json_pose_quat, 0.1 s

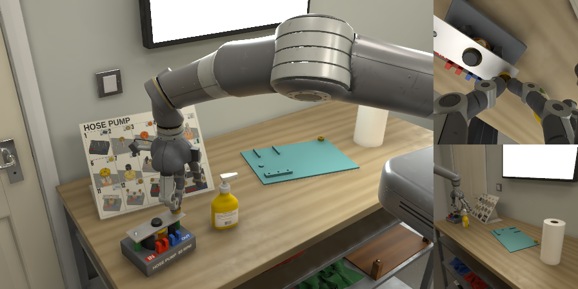R 486 451 954, 0 0 -100, 75 -66 0, 1, tips 0 -12 176, 30 99 175, 0 12 179, -30 97 176. Base. Camera -308 716 1535, 80 -38 -46, -44 -90 -1
{"arm": {"position": [0.486, 0.451, 0.954], "rotation": [0.002, 0.911, 0.411, 0.001], "gripper": 0.001, "thumb": [0.000, -0.012, 0.176], "index": [0.030, 0.099, 0.175], "middle": [0.000, 0.012, 0.179], "ring": [-0.030, 0.097, 0.176]}, "base": [0.000, 0.000, 0.000]}

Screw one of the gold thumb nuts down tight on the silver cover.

{"arm": {"position": [0.485, 0.452, 0.955], "rotation": [-0.002, 0.908, 0.419, -0.001], "gripper": 0.000, "thumb": [0.000, 0.000, 0.171], "index": [0.030, 0.100, 0.174], "middle": [0.000, -0.009, 0.169], "ring": [-0.030, 0.098, 0.175]}, "base": [0.000, 0.000, 0.001]}
